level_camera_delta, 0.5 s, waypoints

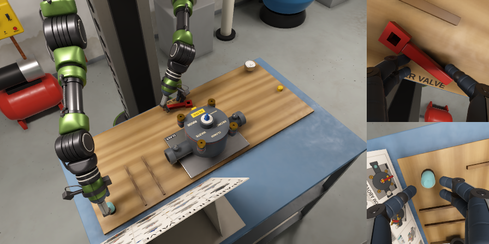R -279 816 324, 0 100 1, -42 -1 91, 36, tips 0 -27 145, 12 26 147, -12 26 146. L -82 874 767, 0 100 0, -68 0 -73, 55, tips 0 37 145, 12 -36 147, -12 -35 147. Base. Camera 903, -4 79 61, 100 5 0

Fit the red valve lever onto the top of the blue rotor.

R500500500500500500501t500500500i500500500m500500500 L500499499500527500500t500499500i500501500m500500500 B500500500
